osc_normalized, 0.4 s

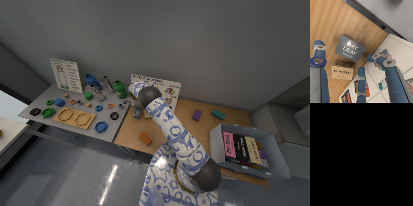R 440 438 69, 1 -1 -100, 100 3 1, 80, tips 0 -97 140, 20 11 147, -20 12 147. Base. Camera 9 170 847, 55 14 -83, 26 -97 0

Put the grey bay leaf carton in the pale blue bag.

[-0.005, -0.003, -0.226, 0.000, 0.000, 0.000, -0.09, 0.000, 0.014, 0.007, 0.000, 0.000, 0.000, 0.000, 0.000, 0.000, 0.000, 0.000, 0.000]
